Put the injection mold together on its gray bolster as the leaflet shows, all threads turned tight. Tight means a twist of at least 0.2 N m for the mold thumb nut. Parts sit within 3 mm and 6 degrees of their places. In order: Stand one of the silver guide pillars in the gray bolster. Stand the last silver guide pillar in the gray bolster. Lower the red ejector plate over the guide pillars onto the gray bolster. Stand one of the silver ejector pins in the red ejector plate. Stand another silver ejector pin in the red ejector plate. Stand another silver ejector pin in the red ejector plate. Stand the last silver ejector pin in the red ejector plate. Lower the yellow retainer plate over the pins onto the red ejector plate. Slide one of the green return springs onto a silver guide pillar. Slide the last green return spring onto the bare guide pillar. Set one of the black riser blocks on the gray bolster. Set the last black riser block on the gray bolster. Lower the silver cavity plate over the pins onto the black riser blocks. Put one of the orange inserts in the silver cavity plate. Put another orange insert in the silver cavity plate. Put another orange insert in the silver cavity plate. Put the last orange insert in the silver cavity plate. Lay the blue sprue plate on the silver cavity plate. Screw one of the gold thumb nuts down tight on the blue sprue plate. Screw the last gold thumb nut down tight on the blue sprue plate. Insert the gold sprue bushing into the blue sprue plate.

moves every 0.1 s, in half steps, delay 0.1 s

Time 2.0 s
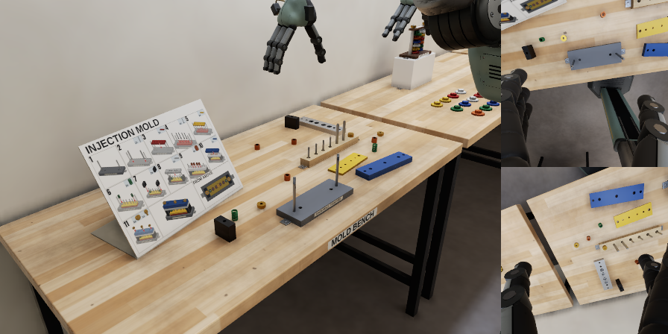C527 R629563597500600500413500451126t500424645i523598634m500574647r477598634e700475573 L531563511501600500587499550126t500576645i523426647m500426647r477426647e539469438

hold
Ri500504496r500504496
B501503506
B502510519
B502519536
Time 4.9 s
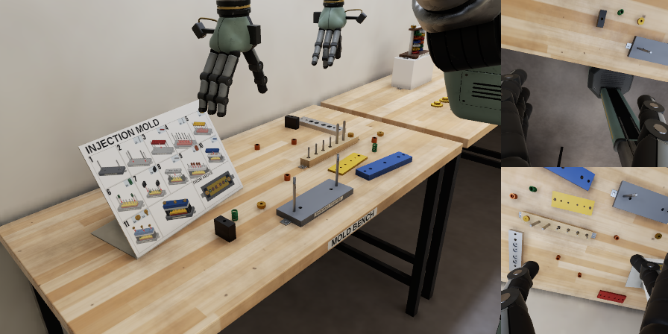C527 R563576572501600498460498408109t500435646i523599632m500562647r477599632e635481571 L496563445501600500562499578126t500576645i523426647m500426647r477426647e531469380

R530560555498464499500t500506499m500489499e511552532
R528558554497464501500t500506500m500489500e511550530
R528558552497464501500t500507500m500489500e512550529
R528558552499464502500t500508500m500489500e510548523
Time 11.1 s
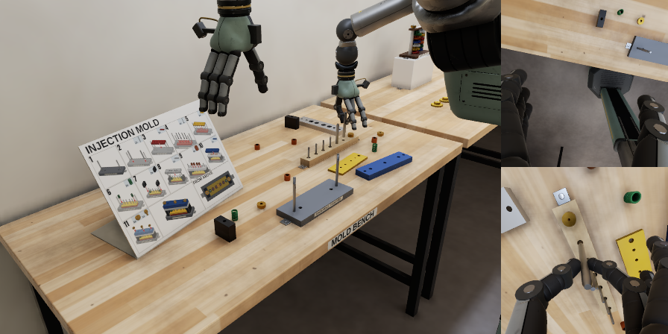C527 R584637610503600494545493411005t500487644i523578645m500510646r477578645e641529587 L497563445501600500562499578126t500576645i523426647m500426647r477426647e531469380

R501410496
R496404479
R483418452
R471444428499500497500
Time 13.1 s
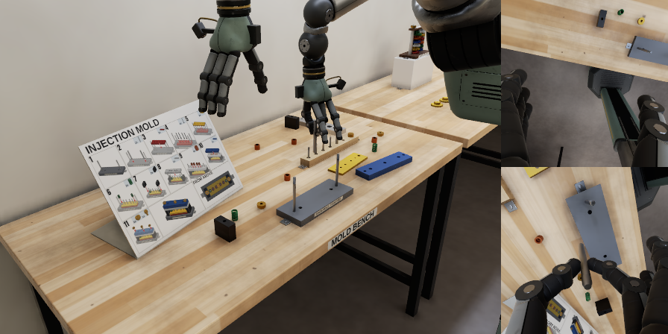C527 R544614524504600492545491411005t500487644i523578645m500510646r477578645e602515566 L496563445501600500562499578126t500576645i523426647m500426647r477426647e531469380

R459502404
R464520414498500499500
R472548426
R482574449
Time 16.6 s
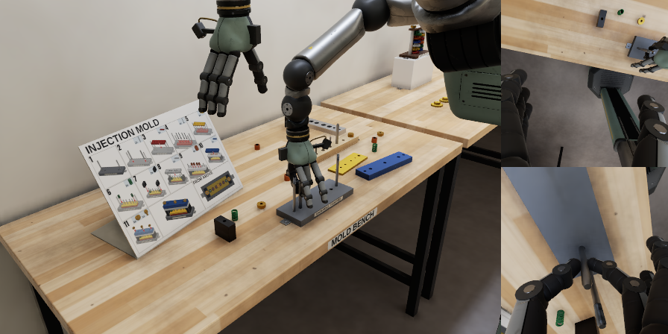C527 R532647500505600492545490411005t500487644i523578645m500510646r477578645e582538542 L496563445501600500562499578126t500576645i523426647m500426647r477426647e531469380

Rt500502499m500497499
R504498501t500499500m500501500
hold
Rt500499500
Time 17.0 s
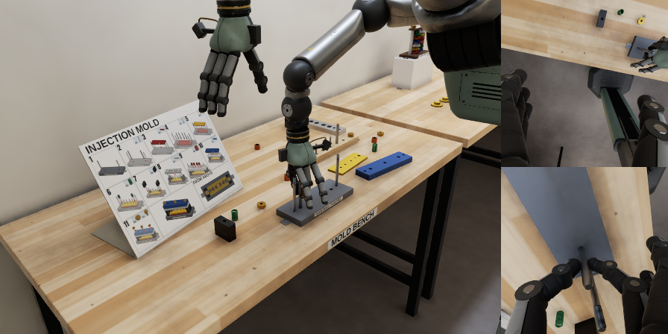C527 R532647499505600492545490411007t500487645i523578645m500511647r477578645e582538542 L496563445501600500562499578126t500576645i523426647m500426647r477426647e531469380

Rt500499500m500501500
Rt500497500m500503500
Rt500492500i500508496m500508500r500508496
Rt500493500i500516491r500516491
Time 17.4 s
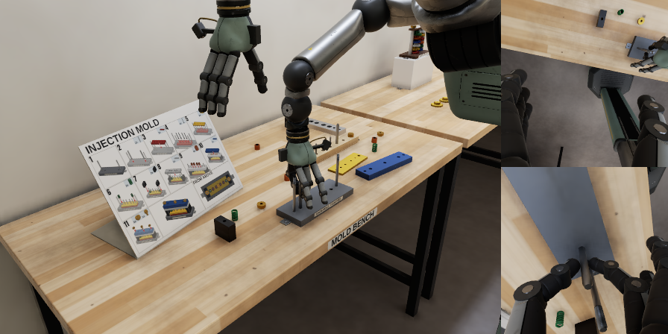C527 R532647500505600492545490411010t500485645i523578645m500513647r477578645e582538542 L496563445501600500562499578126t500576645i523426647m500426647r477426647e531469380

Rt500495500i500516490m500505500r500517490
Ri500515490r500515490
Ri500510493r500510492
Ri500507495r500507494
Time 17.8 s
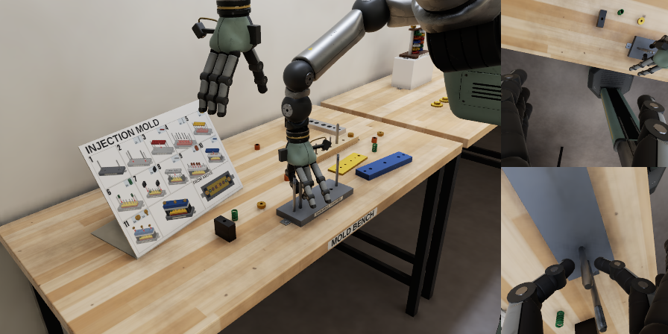C527 R532647500505600492545490411023t500479645i523595635m500520647r477595635e582538542 L496563445501600500562499578126t500576645i523426647m500426647r477426647e531469380

Ri500503497
hold
Ri500502498
Ri500504496
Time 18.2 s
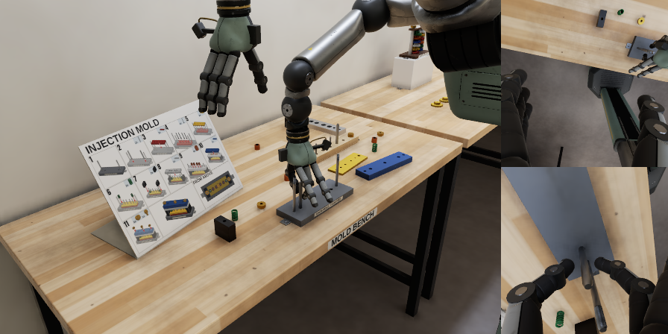C527 R532647500505600492545490411024t500478645i523600632m500520647r477601630e582538542 L496563445501600500562499578126t500576645i523426647m500426647r477426647e531469380

R504494500i500504496
R504474500
R502450501
R504436501
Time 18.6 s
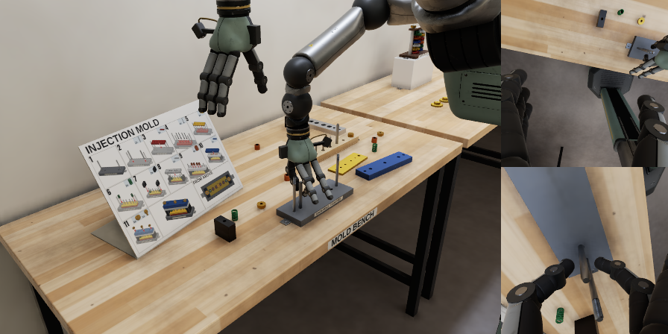C527 R532643500504600492545490411024t500478645i523600632m500520647r477602630e583537543 L496563445501600500562499578126t500576645i523426647m500426647r477426647e531469380

R506428507
R516428530
R526430558e532448550
R536446581r500501500e544454561
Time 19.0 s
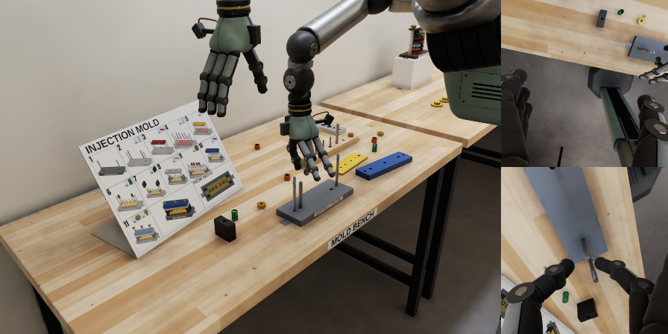C527 R534628504504600492545491411024t500478645i523599632m500520647r477602629e585528548 L496563445501600500562499578126t500576645i523426647m500426647r477426647e531469380

R542464594502502501500
R544480600
R543486597
R543490597
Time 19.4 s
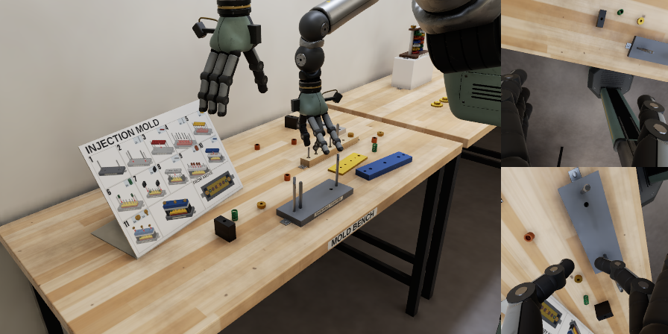C527 R543621525504600492544491411024t500478645i523599632m500520647r477603629e597520562 L497563445501600500562499578126t500576645i523426647m500426647r477426647e531469380

R542494599
R544496600e558486543
R544494600
R544494600502500501500
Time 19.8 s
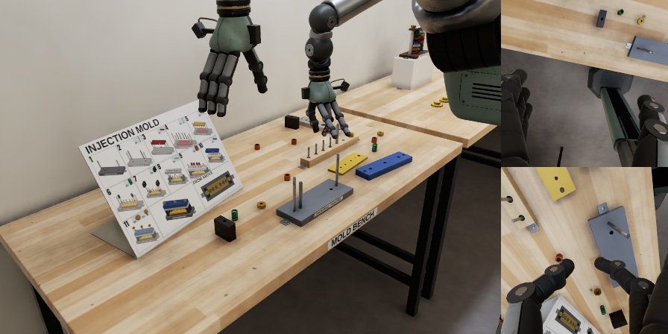C527 R552620546504600492544491411024t500478645i523599632m500520647r477603629e611517574 L496563445501600500562499578126t500576645i523426647m500426647r477426647e531469379

R546496600
R544494600
R544494600
R542498599e545494518
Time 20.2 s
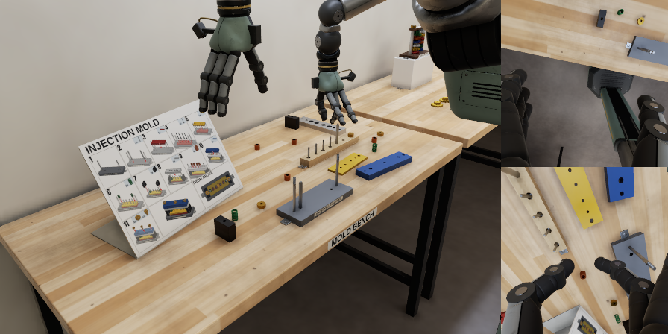C527 R562619568503600493544492411024t500478645i523599632m500520647r477603629e625516581 L496563445501600500562499578126t500576645i523426647m500426647r477426647e531469379

R542500599502500501500e538494513
R542504599e532500511
R543514597e524510510
R538532587
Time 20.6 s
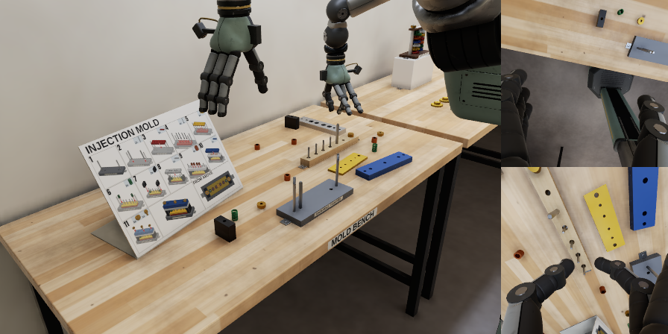C527 R572620590503600493544492411024t500478645i523599632m500520647r477603629e635515585 L497563445501600500562499578126t500576645i523426647m500426647r477426647e531469379

R532550575e508540507
R521556545e501548507
R508550516
R502528501502500501500
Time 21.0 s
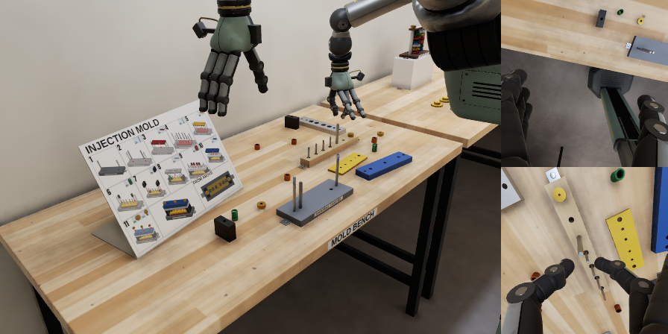C527 R578631604503600493544492411024t500478645i523599632m500520647r477603629e637523586 L497562445501600500562500578126t500576645i523426647m500426647r477426647e531469380

hold
hold
hold
hold
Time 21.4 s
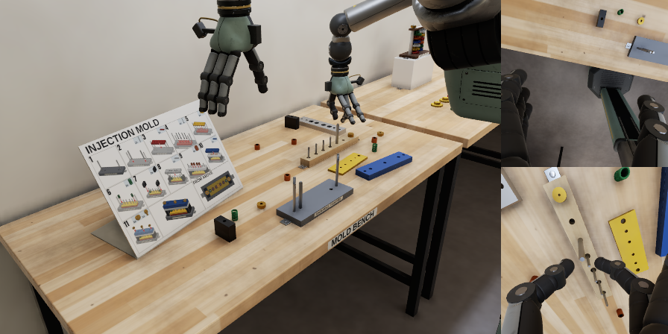C527 R578633604503600494544493411024t500478645i523599632m500520647r477603629e637525586 L497563445501600500562499578126t500576645i523426647m500426647r477426647e531468379

hold
R499498497
hold
hold
hold
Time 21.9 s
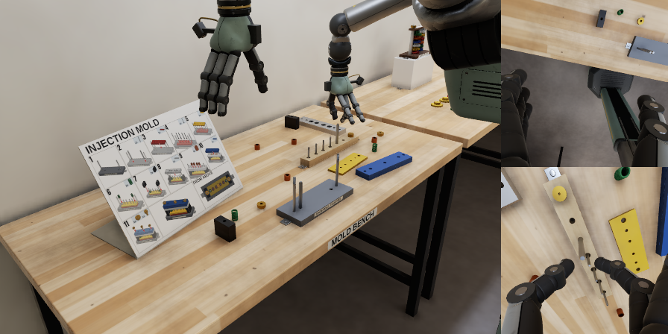C527 R577633604503600494544493411024t500478645i523599632m500520647r477603629e637525586 L497563445501600500562499578126t500576645i523426647m500426647r477426647e531468380

R501504498
R498512499
R498526499
R501538498
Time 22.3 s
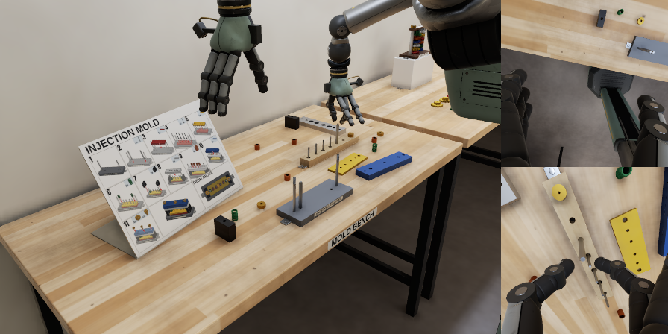C527 R577635604503600494544493411024t500478645i523599632m500520647r477603629e636526586 L497563445501600500562499578126t500576645i523426647m500426647r477426647e531468379

R503544499
R503542499
R503532499
R501520496
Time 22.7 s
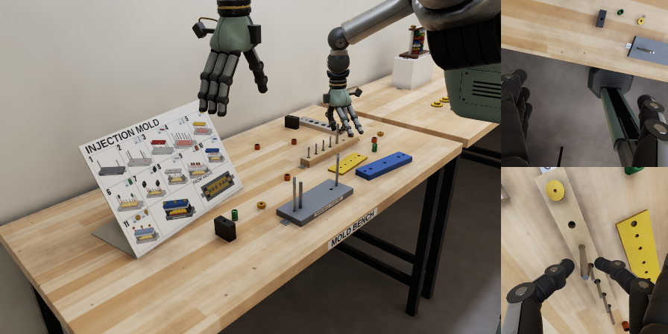C527 R577645604503600494544493411024t500478645i523599632m500520647r477603629e633531585 L496563445501600500562499578126t500576645i523426647m500426647r477426647e531468380

R501510498
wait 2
Rt500501500i500503497m500498500
Rt500504500m500495500
hold
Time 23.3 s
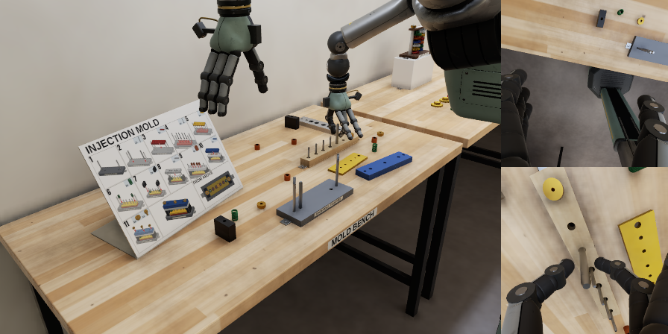C527 R577647604503600494544493411023t500478645i523599632m500520647r477603629e632533585 L497563445501600500562499578126t500576645i523426647m500426647r477426647e531468379

Rt500504500m500495500
Rt500504500m500495500
Rt500504500m500495500
Rt500504500m500495500
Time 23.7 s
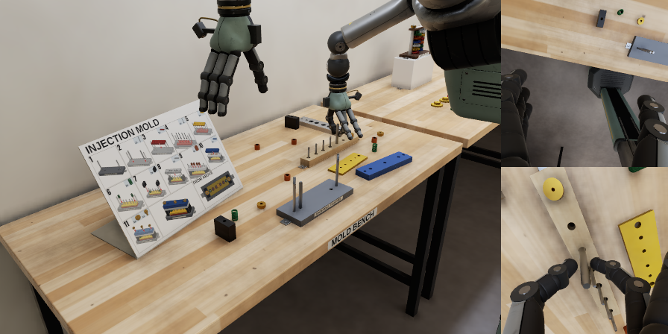C527 R577647604503600494544493411013t500483645i523599633m500514647r477603629e633533585 L497563445501600500562499578126t500576645i523426647m500426647r477426647e531468379

Rt500504500m500495500
Rt500504500m500497500
Rt500502499m500495498r500499501
Rt500505498i500501499m500490495r500497503
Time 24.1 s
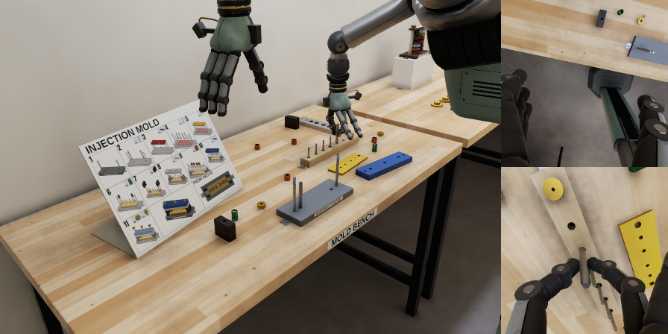C527 R577647604503600494544493411007t500486645i523599633m500511648r477603629e633533585 L497563445501600500562499578126t500576645i523426647m500426647r477426647e531468380

Rt500506497i500497503m500488494r500494505
Rt500508497i500494504m500488495r500493506
Ri500494504r500493505
Ri500494504r500494505
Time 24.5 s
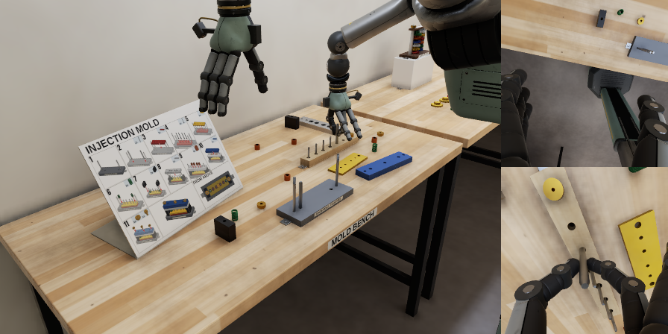C527 R577647604503600494544493411005t500486645i523594637m500509646r477597634e633533585 L497563445501600500562499578126t500576645i523426647m500426647r477426647e531468380

Ri500493504m500488495r500493505
Ri500493504r500493504
Rt500506498i500496502m500491496r500496502
Rt500502499i500502499m500497499r500502499
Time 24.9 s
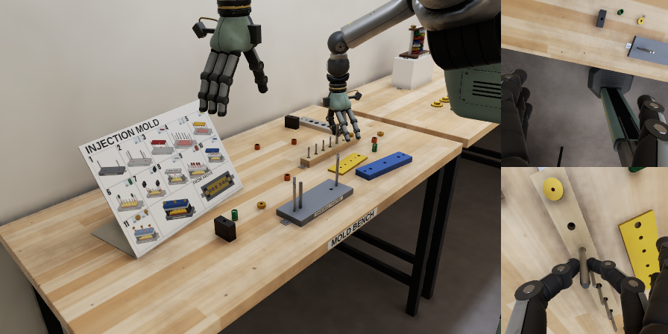C527 R577647604503600494544493411005t500487645i523585641m500509647r477587641e633533585 L497563445501600500562499578126t500576645i523426647m500426647r477426647e531468379

Rt500499500i500505497m500501500r500505497
hold
Rt500499500m500501500r500501499
Rt500499500r500503498
Rt500497500m500503500
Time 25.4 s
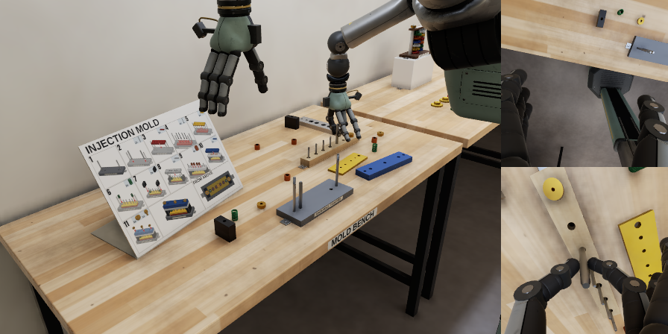C527 R577647604503600494544493411008t500485645i523590639m500511647r477589640e633533585 L497563445501600500562499578126t500576645i523426647m500426647r477426647e531468379

Rt500493500i500504497m500507500
Rt500492500i500508494m500509500r500504497
Rt500495500i500509493r500504496
Rt500498500i500507494r500504496
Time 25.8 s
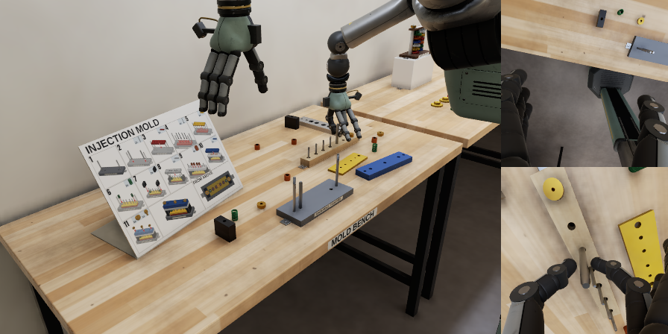C527 R577647604503600494544493411019t500480645i523593636m500517647r477593637e633533585 L497563445501600500562499578126t500576645i523426647m500426647r477426647e531468379

Ri500505496r500504496
Rr500506496
Ri500502499r500505496
Ri500501499
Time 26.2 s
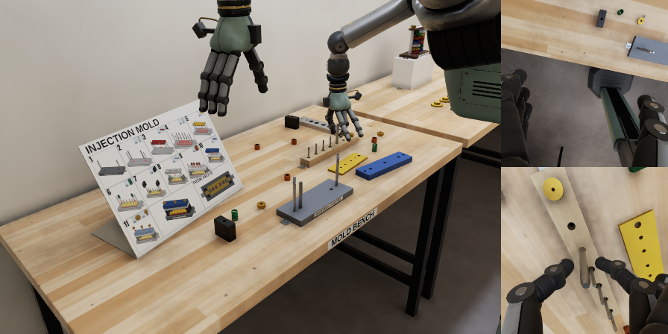C527 R577647604503600494544493411025t500478645i523601630m500521647r477595636e633533585 L497563445501600500562499578126t500576645i523426647m500426647r477426647e531468380

Rr500506495
hold
hold
R504498500
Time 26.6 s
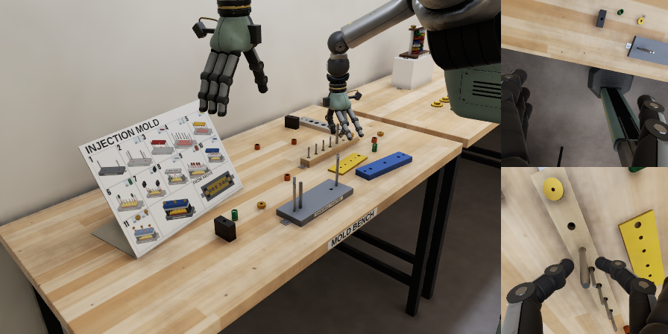C527 R577647604503600494544493411025t500478645i523602629m500521647r477602630e633533585 L497563445501600500562499578126t500576645i523426647m500426647r477426647e531468379

hold
hold
R503496499498500499500t500502500m500497500
Rt500505500m500494500
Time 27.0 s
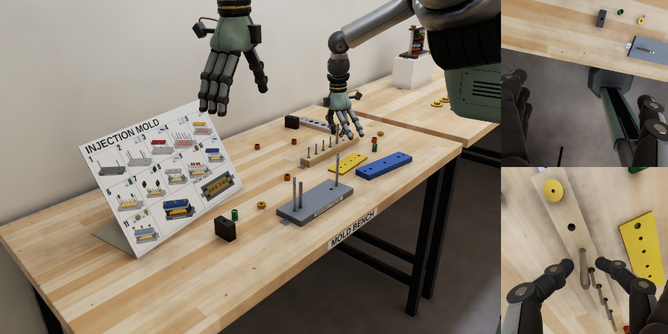C527 R577647604503600494544493411025t500478645i523602629m500521647r477602629e633533585 L497563445501600500562499578126t500576645i523426647m500426647r477426647e531468379

Rt500505500
Rt500505500m500494500
Rt500505500m500494500
Rt500505500m500494500
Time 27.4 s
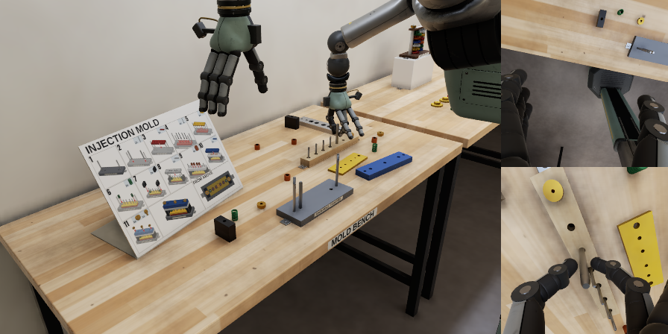C527 R577647604503600493544492411014t500483645i523602629m500514647r477602629e632533585 L497563445501600500562499578126t500576645i523426647m500426647r477426647e531468380

Rt500505500m500494500
Rt500505500m500493499
Rt500503498i500500501m500494497
Rt500506497i500498502m500490495r500497502
R503500499t500508496i500494505m500487493r500493505
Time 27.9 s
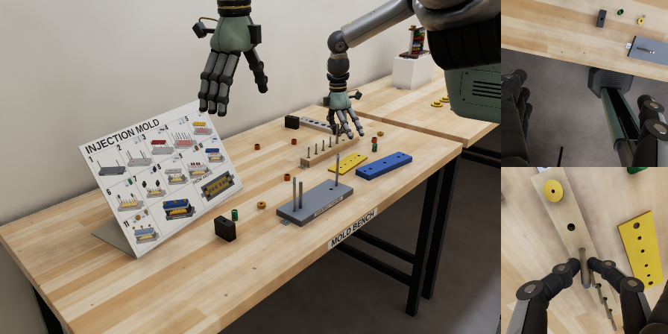C527 R577647604503600493544492411006t500486646i523602629m500510648r477602629e632533585 L497563445501600500562499578126t500576645i523426647m500426647r477426647e531468379

Ri500494505r500494505
Rt500508497i500494505r500494505
Ri500494505m500487495r500493505
Ri500493505
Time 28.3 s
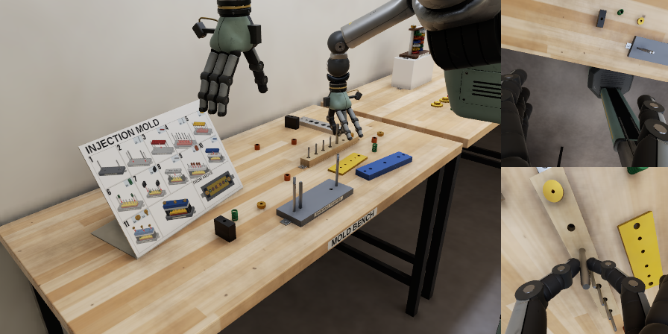C527 R577647604504600493544492411005t500487645i523597634m500509647r477596635e632533585 L497563445501600500562499578126t500576645i523426647m500426647r477426647e531468380

R503496499i500493504r500493504
R503488499i500493504r500493504
R503480499i500493504m500487494r500493504
R501478498i500493504r500493504
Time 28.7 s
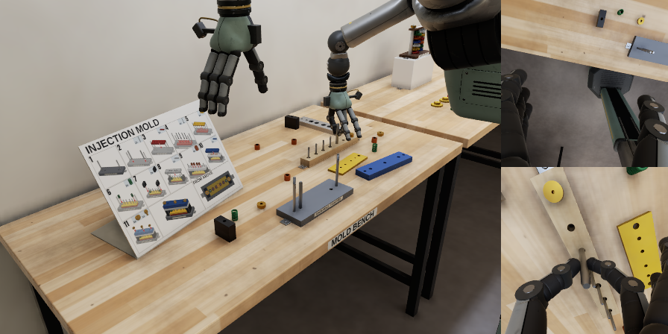C527 R577646604503600493544492411005t500487645i523588640m500509647r477587640e633533585 L497563445501600500562499578126t500576645i523426647m500426647r477426647e531468379

R501476498i500493504r500493504
R503476499
R503474499i500496502
R500464496
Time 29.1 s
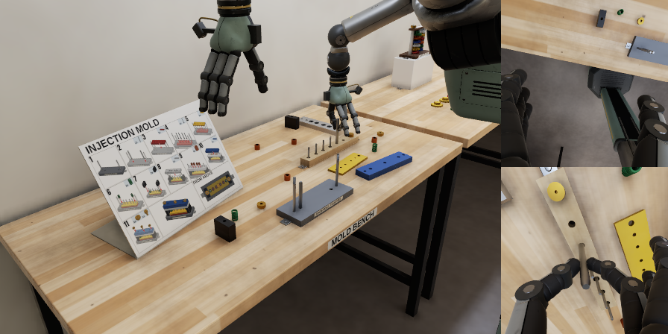C527 R577641604503600493544492411005t500487645i523581644m500509647r477579645e634530586 L497563445501600500562499578126t500576645i523426647m500426647r477426647e531468379

R494452487
R482446465500502500500
R466444441500504500500e481468493
R453458423500504500500
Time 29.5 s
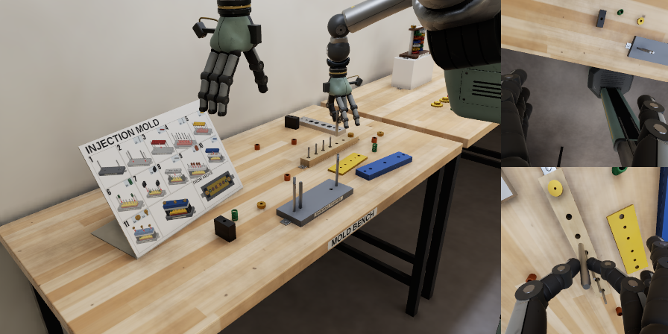C527 R575632601503600493544492410005t500487645i523579645m500509647r477578645e636525586 L497563445501600500562499578126t500576645i523426647m500426647r477426647e531468379

R448476414498504499500
R448490410498504499500
R453496408498504499500
R462496407498504499500
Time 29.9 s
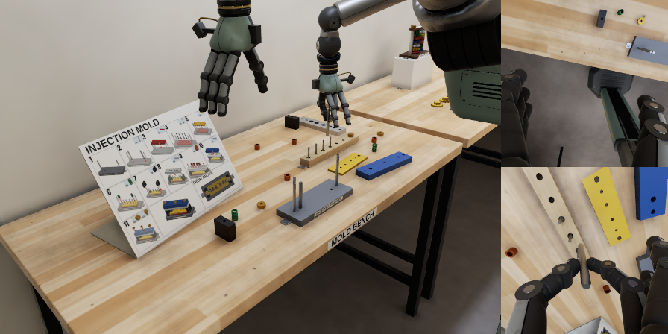C527 R563626583503600492541492409005t500487645i523579645m500509647r477578645e628522583 L496563445501600500562499578126t500576645i523426647m500426647r477426647e531469380

R472496403499506502500e461504480
R484496401499506502500e466498482
R492494397e468504483
R501496397498504499500
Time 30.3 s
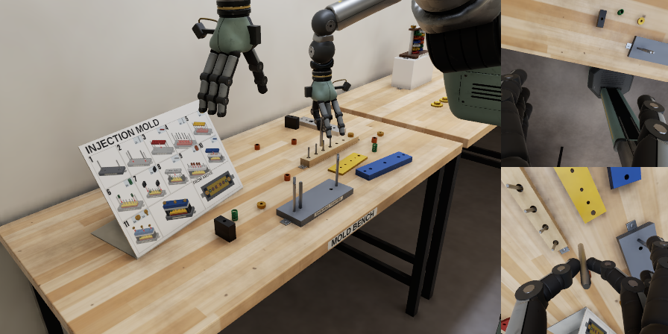C527 R556626562503600492537491408005t500487645i523579645m500509647r477578645e620523580 L496563445501600500562499578126t500576645i523426647m500426647r477426647e531469379

R510500396498504499500
R514504400498504499500
R517514403498504499500
R515536415497504501500
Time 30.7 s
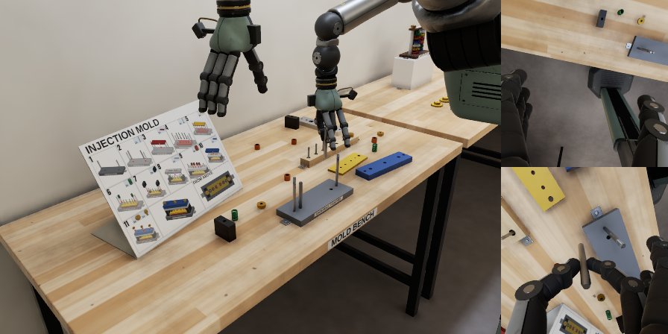C527 R556626539503600491534490407005t500487645i523579645m500509647r477578645e614525576 L496563445501600500562499578126t500576645i523426647m500426647r477426647e531469380

R512556434
R509560463
R503550486e486526488
R504528500
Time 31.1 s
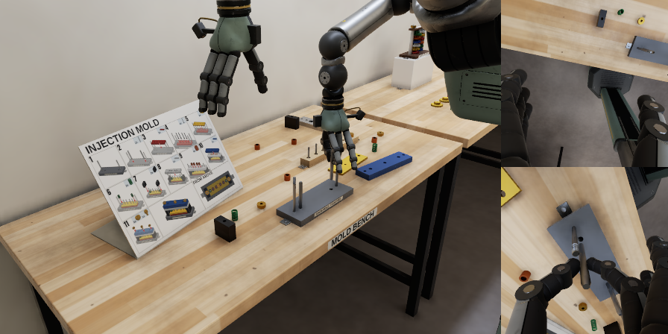C527 R558637524503599490533490406005t500487645i523579645m500509647r477578645e608534572 L496563445501600500562499578126t500576645i523426647m500426647r477426647e531469380

hold
R504498501
hold
hold
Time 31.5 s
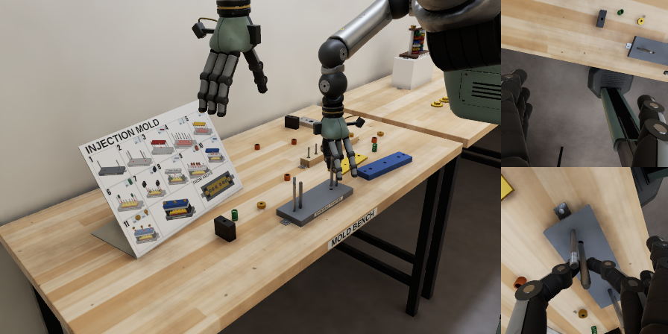C527 R558640524503599490533490406005t500487645i523579645m500509647r477578645e607535572 L496563445501600500562499578126t500576645i523426647m500426647r477426647e531469380

R502502501500502500500
R503508499
R503510499
R503508499
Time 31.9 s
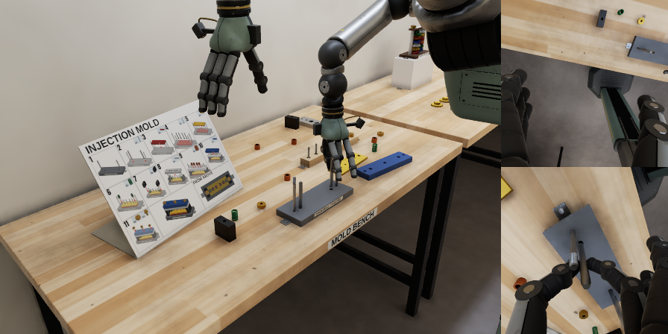C527 R558641524503599490532490406005t500487645i523579645m500509647r477578645e607536572 L496563445501600500562499578126t500576645i523426647m500426647r477426647e531469380

R504506500
R504504500
R502502501
hold
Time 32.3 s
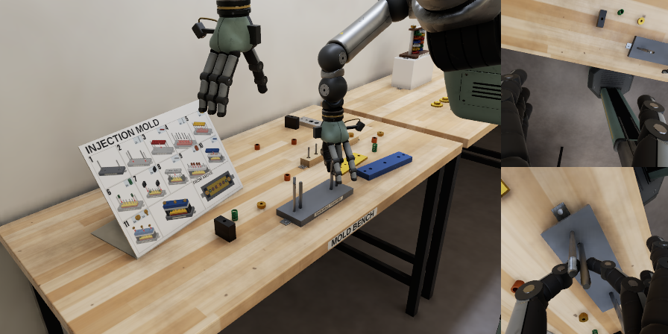C527 R558643524503599490532490406005t500487645i523579645m500509647r477578645e607537571 L496563445501600500562499578126t500576645i523426647m500426647r477426647e531469380

hold
R504498500
R504500500
R504504501
R502510501
